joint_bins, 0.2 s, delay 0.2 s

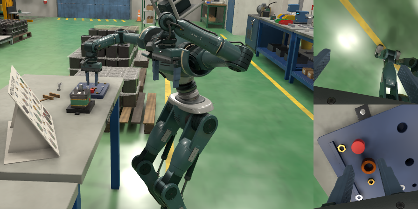R joints 72 84 -78 120 -94 85 -17, 355 -377 71, 0 1 -100, 80 -60 0, 39. L joints 150 79 -122 103 106 -115 31, 350 438 294, 0 1 -100, 12 -99 -1, 110. Torso joints 389. Base. Camera 970 1476 623, -46 -82 -33, -88 48 3

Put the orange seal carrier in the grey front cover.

128 129 128 128 128 127 127 90 128 128 128 128 128 128 128 255 128 128 128 128
